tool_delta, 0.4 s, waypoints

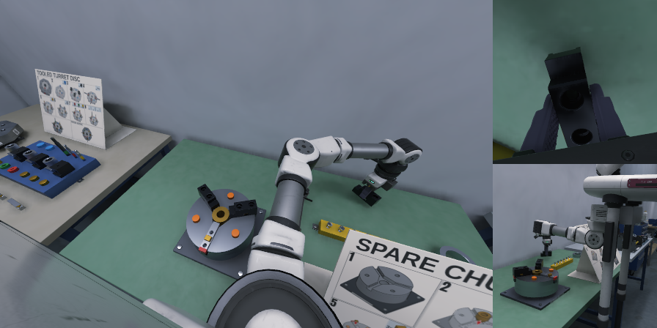R 491 553 398, 0 100 0, 89 0 46, 32. Base. Camera 613, 0 70 72, 100 0 0

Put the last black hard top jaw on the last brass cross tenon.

R500499459500500500468 B500500500
